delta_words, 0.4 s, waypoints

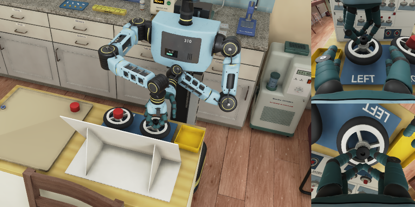R 43 1008 1057, 0 100 0, 99 0 11, 22, tips 18 -19 131, 19 19 131, -19 5 126, -19 -7 127. L 65 1005 1144, -30 37 -88, -95 0 32, 112, tips 19 66 131, 19 -66 131, -19 -66 131, -19 66 131. Base. Camera 1112, 3 64 76, 100 -4 0

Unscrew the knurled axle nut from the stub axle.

R right 15 away 11 ccw 61 close 16t500530484i500457471m500472479r500528480 L right 0m500500500r500500500 B500500500
